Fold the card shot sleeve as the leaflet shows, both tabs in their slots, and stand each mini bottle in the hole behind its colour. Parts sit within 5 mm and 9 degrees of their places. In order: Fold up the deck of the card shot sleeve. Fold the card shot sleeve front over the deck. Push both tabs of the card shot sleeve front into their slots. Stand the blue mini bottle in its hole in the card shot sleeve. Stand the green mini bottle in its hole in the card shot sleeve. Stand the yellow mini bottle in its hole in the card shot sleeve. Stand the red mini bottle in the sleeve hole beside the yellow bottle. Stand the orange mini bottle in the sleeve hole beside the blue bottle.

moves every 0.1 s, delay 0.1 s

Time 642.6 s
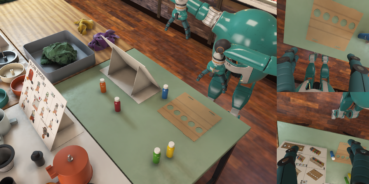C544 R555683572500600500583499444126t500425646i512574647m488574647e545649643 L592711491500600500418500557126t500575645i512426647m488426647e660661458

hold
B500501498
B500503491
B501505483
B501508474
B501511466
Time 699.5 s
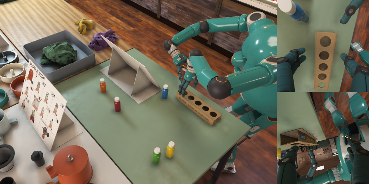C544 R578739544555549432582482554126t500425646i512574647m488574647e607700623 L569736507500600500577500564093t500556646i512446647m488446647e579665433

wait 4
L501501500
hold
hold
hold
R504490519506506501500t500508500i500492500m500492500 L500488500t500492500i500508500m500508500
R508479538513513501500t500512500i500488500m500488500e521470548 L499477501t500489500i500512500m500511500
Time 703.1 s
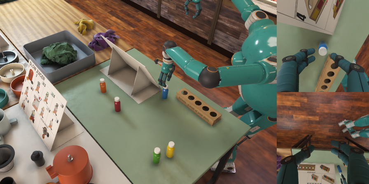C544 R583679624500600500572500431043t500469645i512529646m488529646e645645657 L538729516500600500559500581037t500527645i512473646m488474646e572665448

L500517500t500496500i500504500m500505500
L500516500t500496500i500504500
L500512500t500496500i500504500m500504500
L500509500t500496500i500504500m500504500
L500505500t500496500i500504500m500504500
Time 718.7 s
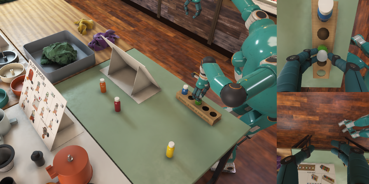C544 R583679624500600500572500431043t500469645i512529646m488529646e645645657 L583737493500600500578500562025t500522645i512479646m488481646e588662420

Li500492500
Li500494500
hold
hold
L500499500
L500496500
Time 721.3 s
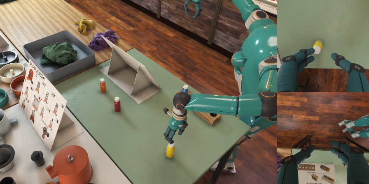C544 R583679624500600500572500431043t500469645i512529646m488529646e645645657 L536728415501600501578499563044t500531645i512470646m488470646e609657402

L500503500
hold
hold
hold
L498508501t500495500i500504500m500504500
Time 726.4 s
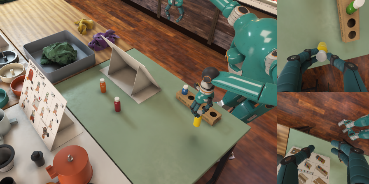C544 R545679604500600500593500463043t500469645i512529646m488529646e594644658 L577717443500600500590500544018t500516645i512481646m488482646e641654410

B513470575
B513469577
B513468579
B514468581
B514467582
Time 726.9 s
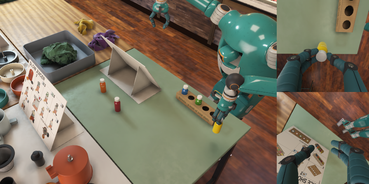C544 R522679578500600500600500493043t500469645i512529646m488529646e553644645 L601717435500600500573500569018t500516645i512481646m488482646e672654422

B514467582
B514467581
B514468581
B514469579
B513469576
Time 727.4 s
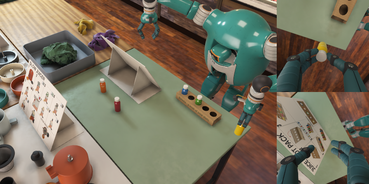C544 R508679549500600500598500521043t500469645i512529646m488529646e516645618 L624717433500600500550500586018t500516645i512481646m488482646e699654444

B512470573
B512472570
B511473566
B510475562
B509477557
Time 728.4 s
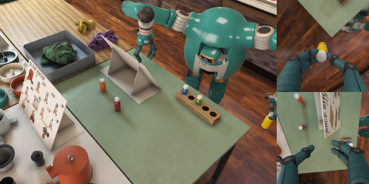C544 R504679499500600500579500561043t500469645i512529646m488529646e483645567 L659718445500600500509500600018t500516645i512481646m488482646e721654485

B503492518
B502495511
hold
hold
hold
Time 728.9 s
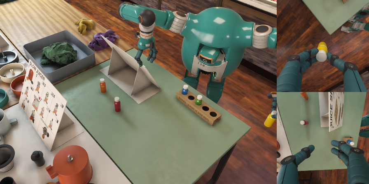C544 R505679496500600500577500563043t500469645i512529646m488529646e481645562 L661718446500600500506499600018t500516645i512481646m488482646e722654489

hold
hold
R479506493 L477500505500508500500
R459513486 L455501510500515500500
R451517484 L446501511500518500500
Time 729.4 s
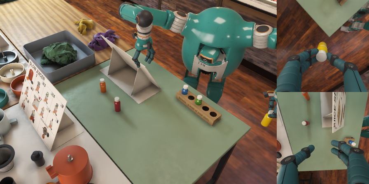C544 R493682492501600500577500563043t500469645i512529646m488529646e480646562 L648718449501600500520499598018t500516645i512481646m488482646e717656484

R452519484500501500500 L446500511500518500500
R456524486 L447500511500518501500e463503475
R461531489 L448500511500518501500e460502477
R468540492 L448500511500518500500e458503479
R475546494 L447501511500518500500e455504481
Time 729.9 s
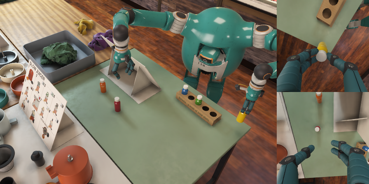C544 R473697487501600500578499563043t500469645i512529646m488529646e479653559 L622718455500600500550500587018t500516645i512481646m488482646e696658470

R484549498 L447501511500518501500e452505484
R491552501 L448501512500518501500e452504488
R494552503 L448500512500518501500
R495549503 L452501511500517501500
R497533502 L470503506500510500500
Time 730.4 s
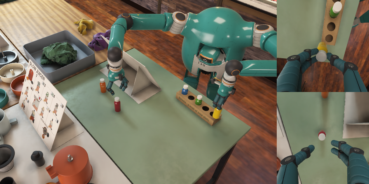C544 R467727487500600501578500563043t500469645i512529646m488529646e477662560 L591719462500600501578499563018t500516645i512481646m488482646e669661464

R500514500 L490504501
R501503500 L501503500
L502502500500500501500
hold
R500500500
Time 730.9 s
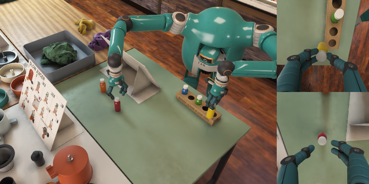C544 R467729487500600500578500563043t500469645i512529646m488529646e477663560 L591720462500600500578500563018t500516645i512481646m488482646e667662464

L502500502t500488495i500510497m500511496
L510502511
L518504519499500501500
L519506520
L516508516
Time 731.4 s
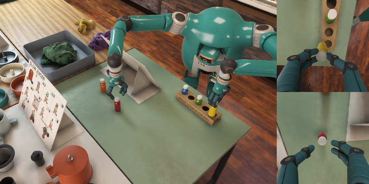C544 R467728487500600500578500563043t500469645i512529646m488529646e477663560 L597722469499600499578501563018t500516645i512481646m488482646e673662464

L509509509
L504509504
L501509501
L500511500
L500516500
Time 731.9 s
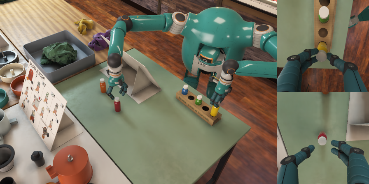C544 R467729487500600500578500563043t500469645i512529646m488529646e477663560 L600727471499600499578501563018t500516645i512481646m488482646e675665464

L501521500
L500520500e499507499
L500516500
L500511500
L500507501
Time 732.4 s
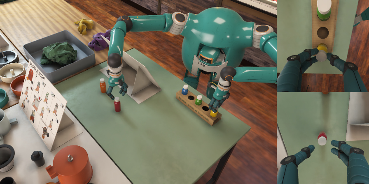C544 R467729487500600500578500563043t500469645i512529646m488529646e477663560 L600737471499600500578501563018t500516645i512481646m488482646e675669464

hold
L500502500
hold
hold
R497508501t500504500i500496500m500496500 Lt500491497i500508498m500508497
R495515501t500505500i500495500m500495500 Lt500497499i500503499m500503499
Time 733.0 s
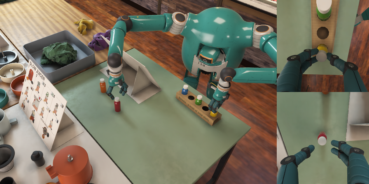C544 R466731488500600500578500563040t500471645i512528646m488528646e477664560 L600737471499600499578501563018t500517645i512481646m488482646e675670464

R496517501 L500501500t500501500i500499500m500499500
R499515500t500505500i500495500m500495500 L500498500t500502500i500498500m500498500
R500512500t500505500i500495500m500495500 L500488500t500503500i500496500m500497500
R500509500e501499499 L501476499t500504500i500496500m500496500
R500505500t500504500i500495500m500495500 L508472497t500512500i500490500m500489500
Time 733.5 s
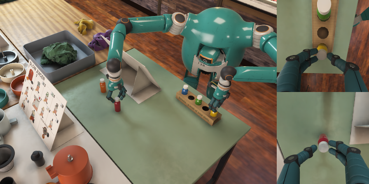C544 R465737488500600500578500563026t500478645i512521646m488521646e477666560 L600730471499600499578501562027t500521646i512477646m488478646e676667464

Rt500504500i500496500m500496500 L516475493i500493500m500492500
Rt500504500i500495500m500496500 L529483488
R500499500t500504500i500501500m500495500 L539488484m500498501
Rt500499500i500501500 L543492483
Rt500503499i500497499m500498499 L543493483
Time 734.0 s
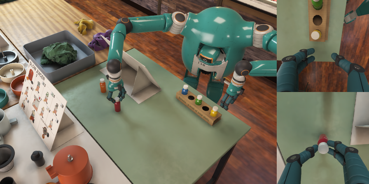C544 R466738488500600500578500563021t500480646i512520647m488517647e477666560 L617723464499600499578501563043t500531646i512471646m488470647e693661469

Rt500508497i500493498m500495498 L543493482501500499500
R500499500m500496498 L543493482
R500493500t500509497i500493498m500495498 L543493482500500499500
R501485500t500509497m500494498 L540493484
R504470498i500492498m500493498 L524498490
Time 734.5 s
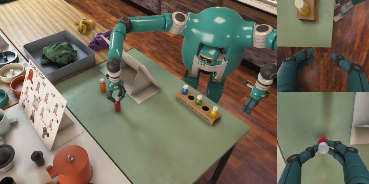C544 R466735488500600500578500563019t500482645i512518646m488517646e477664560 L640719454499600500578500562044t500531646i512470646m488470647e712658479

R510460496t500510497 L508504497
R525469491t500511496i500491497m500492497
R541485486t500512495i500490496m500491496 L500502500
R549493483t500512495
R550495484i500490497m500491497
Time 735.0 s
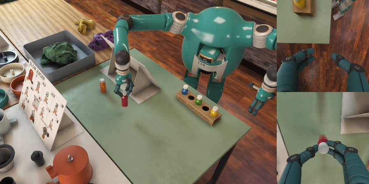C544 R485721481500600500578500563018t500482645i512518646m488516646e479660556 L642720453500600500578500562044t500531646i512470646m488470647e713659480

R550496486
R550498489
R550498491e509497481
R551498494 Le499496500
R552498497
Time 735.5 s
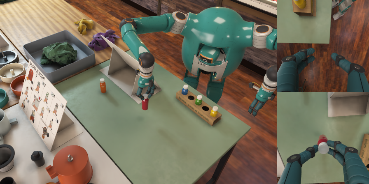C544 R510720476500600500578500563018t500482645i512518647m488516646e483660544 L642720453500600500578500563044t500531646i512470646m488470647e713658480

R552497499
R552498500500501500500
R552499500
R552499500
R551499500e522498474
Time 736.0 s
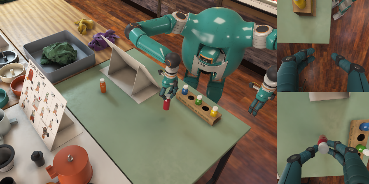C544 R542719475500600500578500562018t500482645i512518647m488516646e492660531 L642720453500600500578500563044t500531646i512470646m488470647e713658480

R551499500e525495474
R552499501e527498474
R552499501
R552498500
R552499500
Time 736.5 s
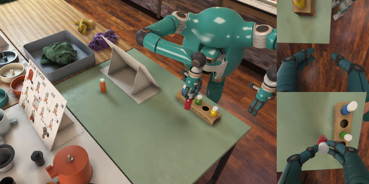C544 R568719475500600500579500562018t500482645i512518647m488516646e508659516 L642720453500600500578500562044t500531646i512470646m488470647e713657480

R548500501
R529502501
R509504500
hold
R499501500
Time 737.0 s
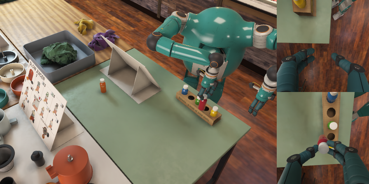C544 R582720475500600500579500562018t500482645i512518647m488516646e517660510 L642720453500600500578500562044t500531646i512470646m488470647e713657480

R500500500 L500500500
hold
R501500501
R509501507
R517503512500500499500
R518505513
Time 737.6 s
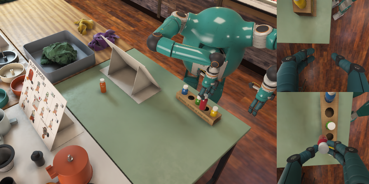C544 R587721478501600500579499562018t500482645i512518647m488516646e519660510 L642720453500600500578500563044t500531646i512470646m488470647e713657480

R514506511501500499500
R508508507
R504509503
R502509501
R501510500
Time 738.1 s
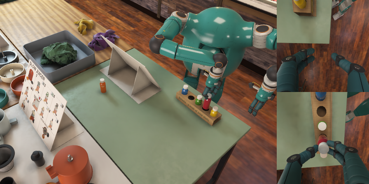C544 R590726481501600501579498562018t500482645i512518647m488516646e521663508 L642720453500600500578500562044t500531646i512470646m488470647e713657480

R500516500
R500521500
R500520500
R500516499
R500511500
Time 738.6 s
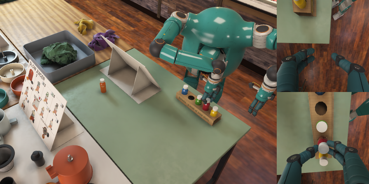C544 R590736480501600501579498562018t500482645i512518647m488516646e521669508 L642720453500600500578500562044t500531646i512470646m488470647e713657480

R500507500
R500503500
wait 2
R500500500t500509497i500492497m500493498
Rt500503499i500497499m500498499
Rt500499500i500501500m500501500
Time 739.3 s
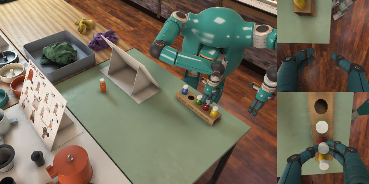C544 R590737480501600501578498562018t500482645i512518647m488517646e521670508 L642720453500600500578500563044t500531646i512470646m488470647e713657480

R500499500t500498500i500502500m500502500
Rt500497500i500503500m500503500
Rt500496500i500504500m500504500
Rt500490500i500510500m500511500
hold
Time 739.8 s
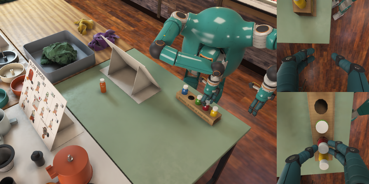C544 R590737480501600501578498562027t500477645i512522647m488521647e521670508 L642720453500600500578500563044t500531646i512470646m488470647e713657480

hold
Rt500497500
hold
R500499500
R500497500
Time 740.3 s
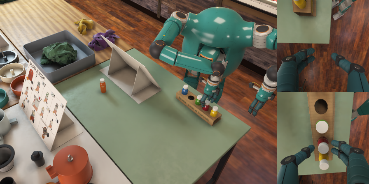C544 R590737480501600501578498562044t500469645i512530647m488530647e521670508 L642720453500600500578500563044t500531646i512470646m488470647e713657480

R500485500
R497474500
R486474498
R472480496
R460489494e472491516
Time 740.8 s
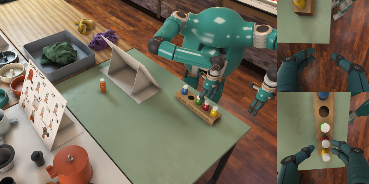C544 R582725479502600501578498562044t500469645i512530647m488530647e516664511 L642720453500600500578500563044t500531646i512470646m488470647e713657480

R451497492e468494520
R448500491
R448500492
R448500492
R448501492500500501500
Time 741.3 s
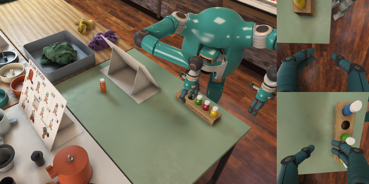C544 R553725475502600501579498562044t500469645i512530647m488530647e499662523 L642720453500600500578500562044t500531646i512470646m488470647e713658480

R449500491
R449500491
R448500492
R448501492
R449500492
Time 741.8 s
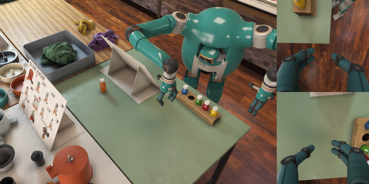C544 R524725471501600501578499562044t500469645i512530647m488530647e489663535 L642720453500600500578500563044t500531646i512470646m488470647e713658480

R448500494
R448500499
R449501505e489496519
R451501513
R453500521
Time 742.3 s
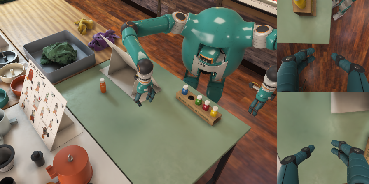C544 R498725473501600501578499562044t500469645i512530647m488530647e483662545 L642720453500600500578500563044t500531646i512470646m488470647e713658480

R456501528
R460501533
R462501535
R463502536500499500500
R463502537
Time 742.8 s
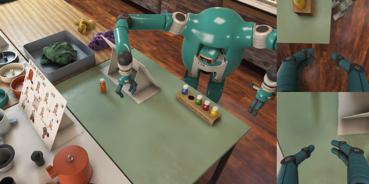C544 R476726491501600500578499562044t500469645i512530647m488530647e476660565 L642720453500600500578500562044t500531646i512470646m488470647e713658480

R463501537
R463501537
R462501537
R463501537
R463501537
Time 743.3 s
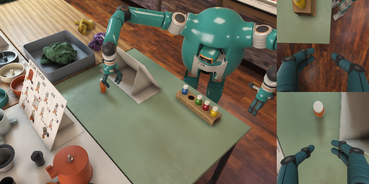C544 R455726513501600500578499563044t500469645i512530647m488530647e475656583 L642720453500600500578500563044t500531646i512470646m488470647e713658480

R463502537
R465502534
R479504521
R493505506
R500504500
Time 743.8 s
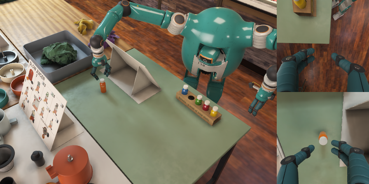C544 R441728526500600500578499563044t500469645i512530647m488530647e476654590 L642720453500600500578500563044t500531646i512470646m488470647e713658480

hold
R500500500
hold
R500501500t500504500i500495500m500496500
R500507501t500505500m500495500
R499514503t500505500i500495500m500495500
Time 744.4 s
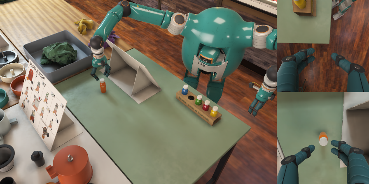C544 R441731527500600501578499563036t500473645i512526647m488526647e476655590 L642720453500600500578500563044t500531646i512470646m488470647e713658480

R499517502t500505500i500495500m500495500
R500516501t500505500i500495500m500495500
R500513500t500505500i500495500m500495500
R500509500t500505500i500495500m500495500
Rt500505500i500495500m500495500
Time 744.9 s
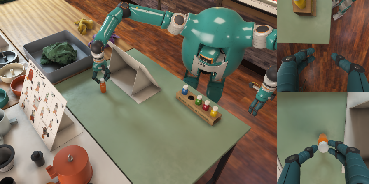C544 R441737527500600501578499563024t500479645i512520647m488520647e475657589 L642720453500600500578500562044t500531646i512470646m488470647e713658480

Rt500505500i500495500m500495500
Rt500499500i500499500m500495500
Rt500503499i500497499m500498499
Rt500508497i500494498m500496498
Rt500513495i500491497m500493497
Rt500510496i500493497m500494498
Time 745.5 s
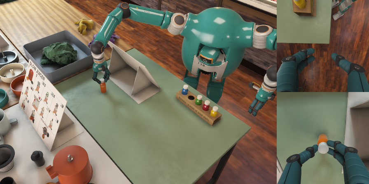C544 R441738527500600501578500563019t500482645i512518647m488517646e475657589 L642720453500600500578500563044t500531646i512470646m488470647e713658480

R500499500t500509497i500492497
R500493500
R501483499m500493498
R504468495
R510459489t500510496i500491497
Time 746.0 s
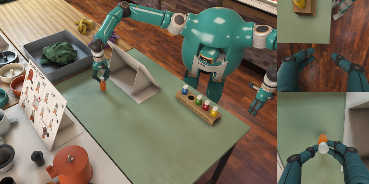C544 R442727526500600500578500563018t500482645i512518647m488517646e476655590 L642720453500600500578500563044t500531646i512470646m488470647e713658480

R522471478t500512496i500490497m500492497
R533488467t500513495m500491496e499500483
R538497461500500500500
R539497461i500489496m500491497
R539499462
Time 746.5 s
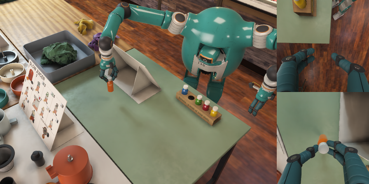C544 R461722507500600500578500563018t500482645i512517647m488517646e475655581 L642720453500600500578500563044t500531646i512470646m488470647e713657480

R538498462
R539498461
R539498461
R539498461e508504462
R539498462
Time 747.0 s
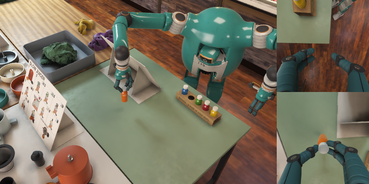C544 R480721487500600501578499563018t500482645i512517647m488517646e477659561 L642720453500600500578500563044t500531646i512470646m488470647e713657480

R541498465
R544499470
R549498480
R552498490499500500500
R552498502
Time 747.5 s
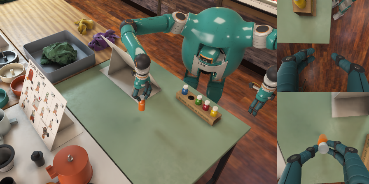C544 R506720473500600500578500563018t500482645i512517647m488517646e484661544 L642720453500600500578500562044t500531646i512470646m488470647e713657480

R552498512
R551498518500500500500e505494493
R550498520
R550499521
R550499521
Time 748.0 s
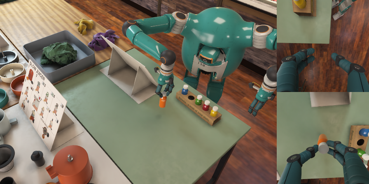C544 R535719482500600500578500562018t500482645i512517647m488517646e487659538 L642720453500600500578500563044t500531646i512470646m488470647e713658480

R550499522
R550498522
R550498521500500500500
R547499520e521495477
R529502512
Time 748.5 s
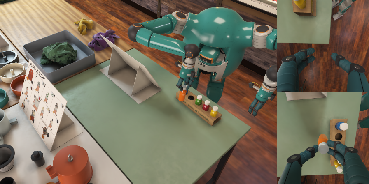C544 R564719494499600499578501563018t500482645i512517647m488517646e496658527 L642720453500600500578500562044t500531646i512470646m488470647e713658480

R509505504
hold
hold
hold
hold
R509501508
